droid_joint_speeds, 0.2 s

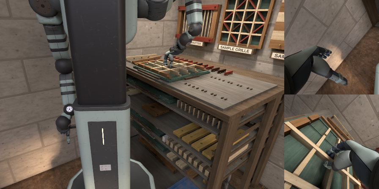R joints 128 40 -44 128 -58 10 -87, 329 -355 877, 5 7 -100, 91 40 7, 21, tips 12 22 104, 20 55 106, 5 56 105, -8 34 55. L joints 24 1 9 54 34 66 43, 155 257 491, 7 3 -100, -90 -42 -8, 81, tips 13 10 103, 18 -89 104, 3 -89 105, -11 -90 102. Torso joints 768. Base. Camera -739 -89 1150, 91 -9 -40, -9 -100 3

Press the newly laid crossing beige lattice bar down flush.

[0.17, -0.17, -0.13, 0.07, 0.01, -0.05, 0.13, 0.75, 0.000, 0.000, 0.000, 0.000, 0.000, 0.000, 0.000, 0.000, 0.000, 0.000, -0.001, 0.006, 0.00, 0.00, 0.00, 0.00, 0.00, 0.00, 0.00, 0.00, 0.000, 0.000, 0.000, 0.000, 0.000, 0.000, 0.000, 0.000, 0.000, 0.000, 0.000, 0.000, 0.000, 0.000, 0.000, 0.00]
